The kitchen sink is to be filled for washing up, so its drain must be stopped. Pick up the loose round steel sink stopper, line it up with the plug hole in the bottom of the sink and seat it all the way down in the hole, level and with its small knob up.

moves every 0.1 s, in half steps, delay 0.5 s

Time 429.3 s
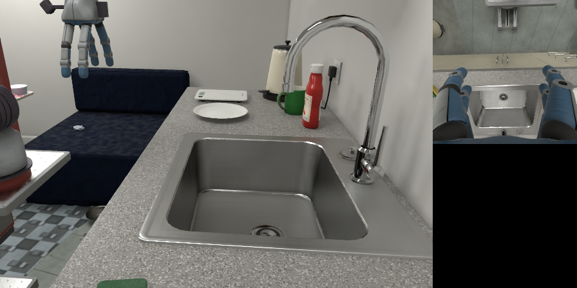C522 R430532445500600500507500600126t518426647i518574647m482574647r482426647e338460464

hold
B505500500
B517500500
B534500500
B548500501
B556500501
B556500501
B550500500
B539500500
B523500500
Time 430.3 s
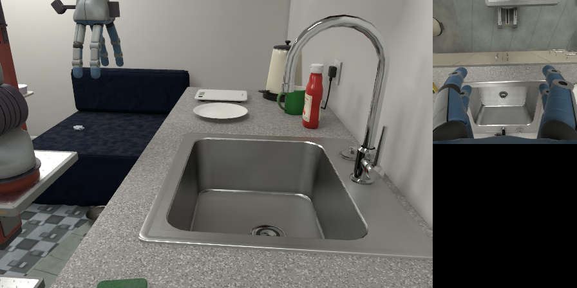C522 R442532444501600500507500600126t518426647i518574647m482574647r482426647e349460463

hold
hold
hold
hold
hold
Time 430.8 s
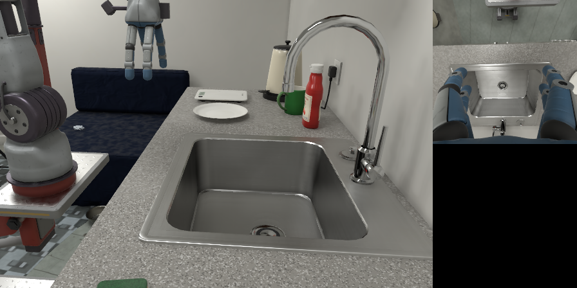C522 R465532443500600500507500600126t518426647i518574647m482574647r482426647e373460462

hold
R523506508501500497500t500503500i500497500m500497500r500503500
R548512517499500494500t500506500i500494500m500494500r500506500
R572518527499500489500t500509500i500491500m500491500r500509500
R585520533499500487500t500510500i500490500m500490500r500510500
R594524535499500487500t500509500i500489500m500489500r500511500
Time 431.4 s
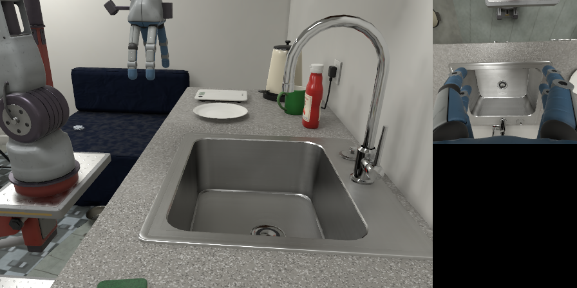C522 R464532443501600500507500600126t518426647i518574647m482574647r482426647e372460462

R597524535499500487500t500507500i500489500m500489500r500511500
R597524535498500485500t500506500i500489500m500489500r500511500
R598524537498500485500t500505500i500489500m500489500r500511500
R599524535500500484500t500506500i500489500m500489500r500511500
R598526533499500482500t500507500i500489500m500489500r500511500
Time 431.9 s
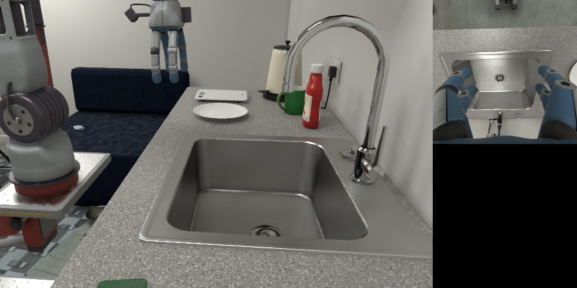C522 R478535448507600500507500600113t518435647i518564647m482564647r482436647e381459460

R599524530498500480500t500508500i500489500m500489500r500511500
R601524529498500480500t500509500i500489500m500489500r500511500
R601524526499498478500t500509500i500488500m500488500r500512500
R601526522500498475500t500509500i500488500m500488500r500512500
R600526516500500475500t500509500i500494500m500494500r500506500
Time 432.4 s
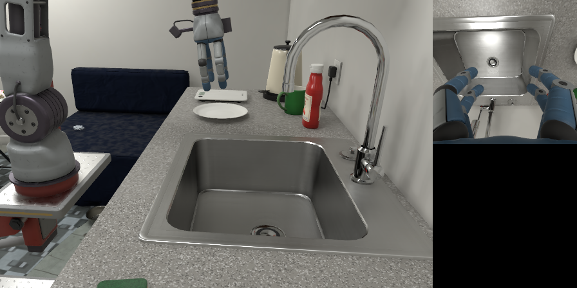C522 R504541457519598499507500600086t518446647i518548647m482548647r482452647e400460459

R602528510499500478500t500509500i500495500m500495500r500505500
R602530503498500480500t500510500i500497500m500497500r500503500
R604530498498500485500t500501499i500497499m500497499r500503499
R604530493499500489500t500510497i500484495m500484495r500516495
R604530490499500489500t500502500i500499500m500499500r500501500
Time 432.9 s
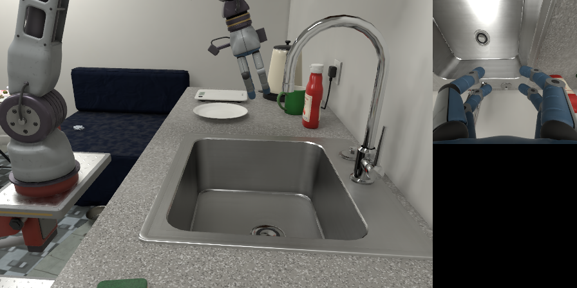C522 R533549465538593498507500600054t518460647i518530647m482530647r482470647e421465461

R602532490499500489500t500504501
R600534491499500489500t500501501i500507502m500507502r500493502
R598538492500500491500
R591542491500500491500
R574546493
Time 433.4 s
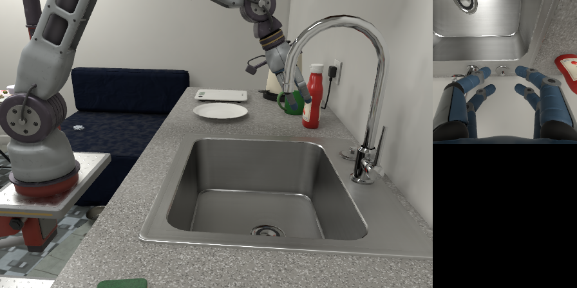C522 R557555466549587497507500600038t518469646i518524646m482524646r482476646e437472463

R554550495
R537546498
R524538498
R511522499
hold
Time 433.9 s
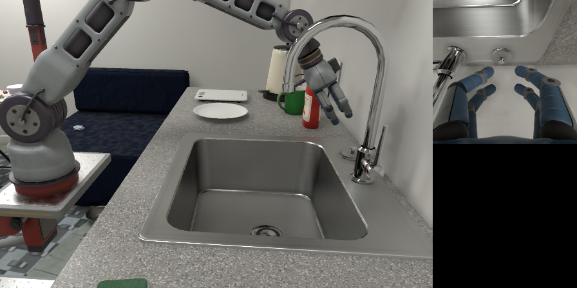C522 R585566463555583496507500600035t518474646i518526647m482526647r482474647e461490462

hold
R500500500
R502502499
R505512493
R508522486
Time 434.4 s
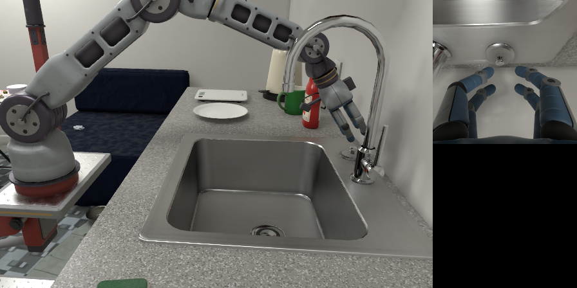C522 R593575463556583496507500600036t518474646i518526647m482526647r482474647e467496462

R513528486
R514528492
R511528496499500498500
R508520498
R504510500
R503504501
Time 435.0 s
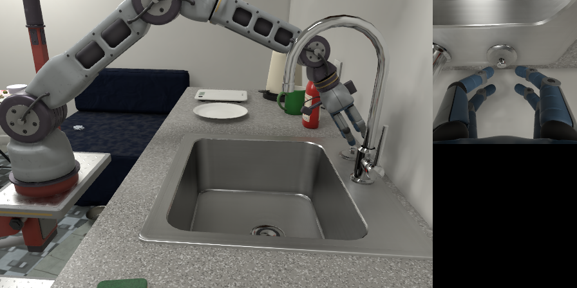C522 R594578461556583496507500600036t518474646i518526647m482526647r482474647e469499461

hold
hold
Rt500503500i500496500m500496500r500504500
Rt500507500i500493500m500493500r500507500
Rt500509500i500490500m500490500r500510500
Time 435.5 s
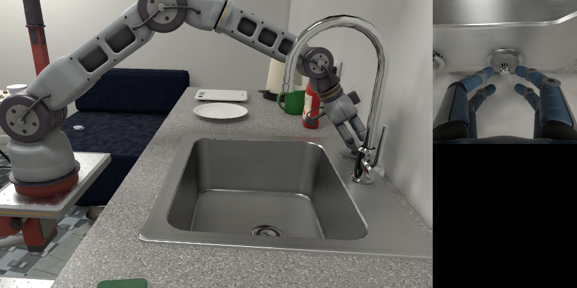C522 R596583460557582496507500600036t518474646i518526647m482526647r482474647e471502461

Rt500502500i500497499m500497499r500503499
Rt500507497i500489496m500489496r500511496
Rt500502500i500498500m500498500r500502500
Rt500503501i500497501m500497501r500503501
Rt500503499i500495498m500497499r500503499
Rt500510496i500485493m500487494r500513494
Rt500515493i500477489m500480490r500520490
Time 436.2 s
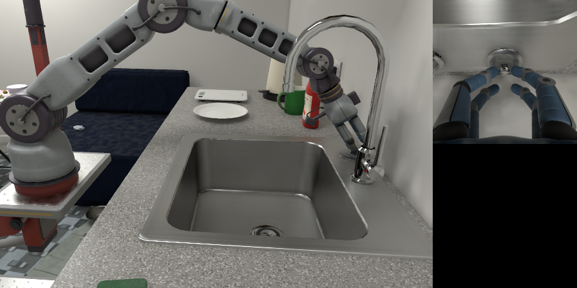C522 R596583460557582496507500600021t518481646i518518646m482518646r482482646e471502461

Ri500479490m500484492r500516492
Rt500517493i500478490m500487494r500513494
hold
hold
R493476499
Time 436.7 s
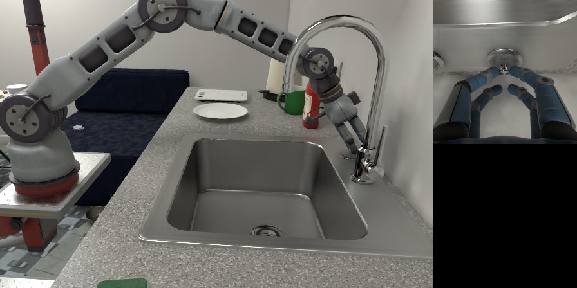C522 R596583460557582496507500600015t518483646i518515645m482508643r482492643e471502461

R483454498500502500500
R459446493502512499500
R436462487501522502500
R414476481501528502500
R404494475500528500500
R399512471500526500500
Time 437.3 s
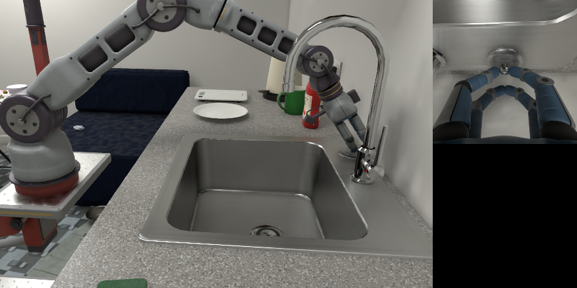C522 R595578460557582495508500600014t518484646i518515645m482506642r482495642e469499461

R401526470501522502500
R405536468499520503500
R406540467498518501500
R406544467500516500500
R406544465501516502500
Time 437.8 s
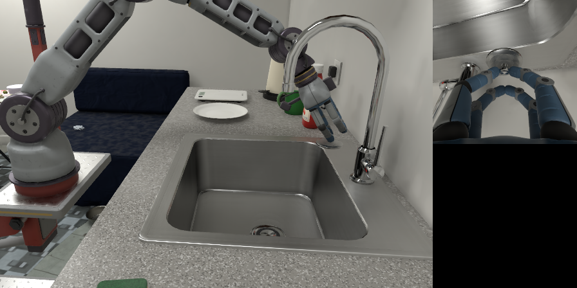C522 R573574454555582484529499596014t518484646i518515645m482505642r482495642e453483462

R409548463501516502500
R417552461501514502500
R431560454501510502500
R445564450
R465568458
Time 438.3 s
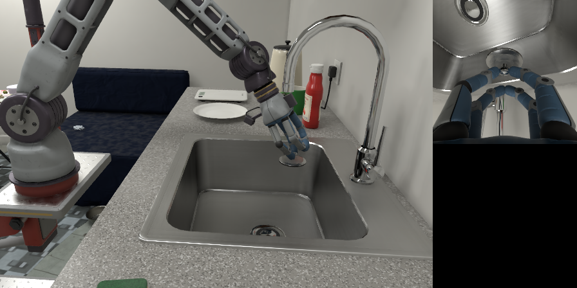C522 R551584446552582476542499591014t518484646i518515645m482505642r482495642e444476460

R481566469
R495558482
R501544493
R504524498
hold
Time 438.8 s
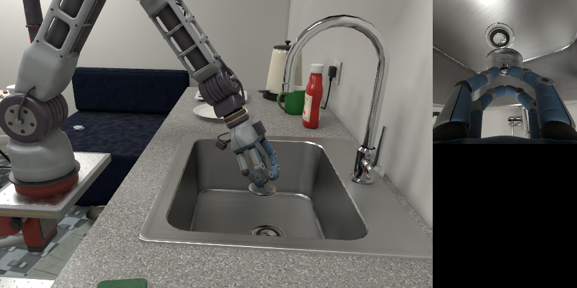C522 R532600434549583473550499587014t518484646i518515645m482505642r482495642e442475455

hold
hold
hold
R511518496
R523538492499500498500
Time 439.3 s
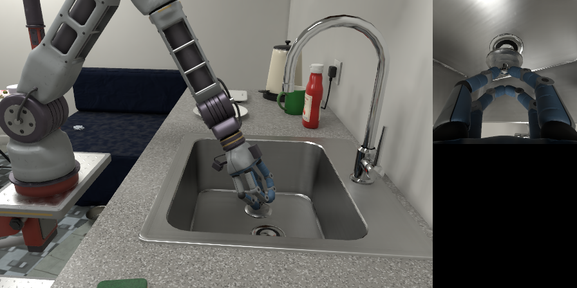C522 R532610431549583472550499587014t518484646i518515645m482505642r482495642e449479454

R529554491
R527552492497500499500
R521550493
R516544496
R508534498
R502524499
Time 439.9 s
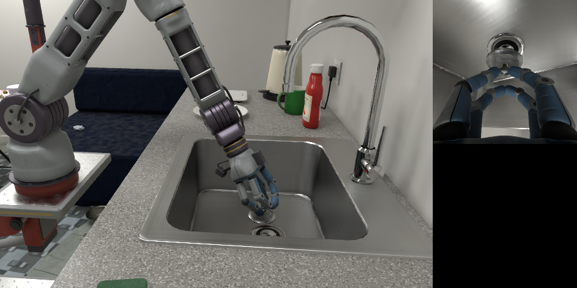C522 R535615430549583472550500587014t518484646i518515645m482505642r482495642e452482453

R500512500
hold
hold
R500502500t500512495i500483493m500490496r500510496
R500500500t500504499i500494499m500497499r500503499
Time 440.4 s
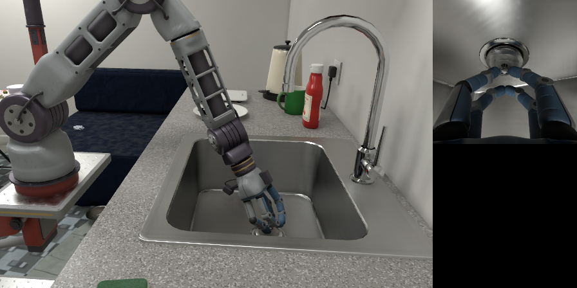C522 R539627429549582471550501587014t518484646i518515645m482505642r482495642e463492452

R500498500t500499500i500500501m500501500r500499500
R500496500i500501500
R500496500
R498490501t500500499i500501499m500501500r500499500
R493472504t500497500i500502499m500503500r500497500
R486450508t500492500i500507500m500511502r500489502
R474428514t500489501i500511501m500517503r500483503
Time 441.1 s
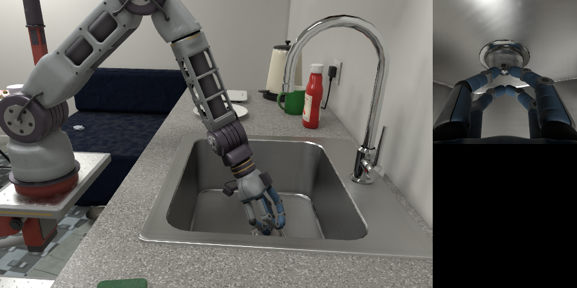C522 R539627429549582471550501587016t518483646i518516646m482506643r482494643e463492452

R461416521t500489501i500513501m500519503r500481503
R454408525i500508500m500514502r500486502
R451410527t500497500i500505500m500509501r500491501
R452408529
R451410527
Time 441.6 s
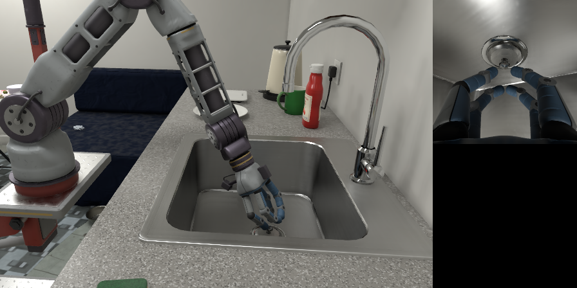C522 R537619430549582471550500587027t518478646i518520646m482513644r482487644e455485453

R453416526
R456424524
R463436520
R472448515
R484470509
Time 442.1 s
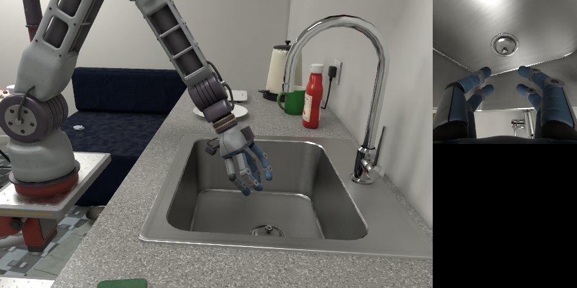C522 R525595437549582471550500587046t518469647i518531646m482530646r482470646e431469458

hold
hold
hold
R500500500
hold
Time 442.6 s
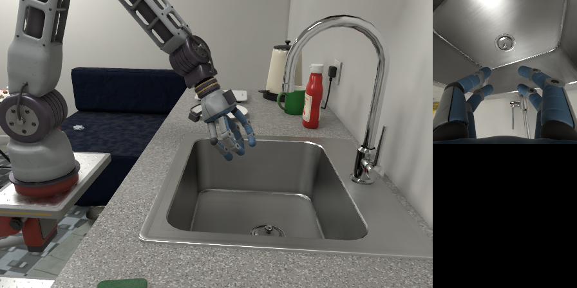C522 R516579442549582471550500587046t518469647i518531646m482531646r482469646e415463459

hold
hold
hold
hold
hold
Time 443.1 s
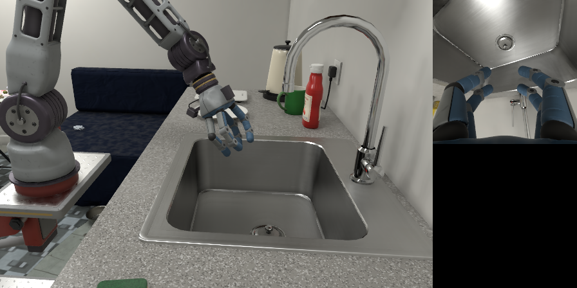C522 R515577442549582471550500587046t518469647i518531646m482531646r482469646e414463460

hold
hold
hold
hold
hold
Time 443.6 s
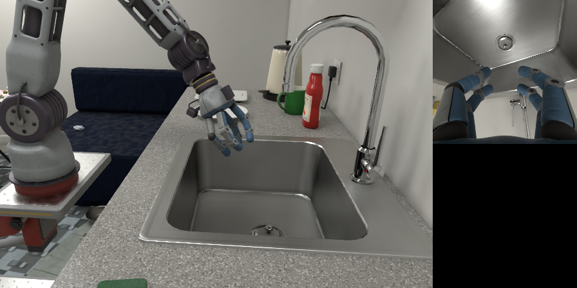C522 R515577442549582471550500587046t518469647i518531646m482531646r482469646e414463460

done
